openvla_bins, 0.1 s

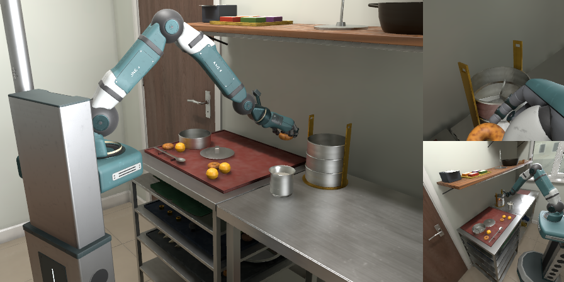R 274 -26 1513, 28 45 85, 91 16 -39, 32, tips 15 15 124, 15 77 126, 6 45 62. Base. Camera 636, -2 -95 -32

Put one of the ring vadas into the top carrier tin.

144 123 121 129 132 131 44 128 128 128 128 128 128 128 128 128 128 128 128
